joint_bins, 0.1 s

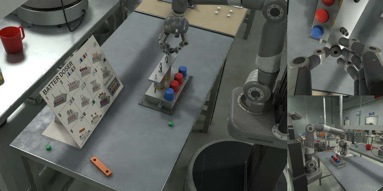R joints 16 -2 -2 107 -23 84 -50, 475 -123 1005, 7 1 -100, 99 13 7, 26, tips 0 -24 175, 30 17 176, 0 25 179, -30 16 176. Torso joints 574. Base. Camera 352 1274 2017, 13 -71 -69, -98 -20 3

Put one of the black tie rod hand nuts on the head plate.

128 128 128 130 129 126 129 19 128 128 128 128 128 128 128 128 128 128 128 128 128 128 128 128
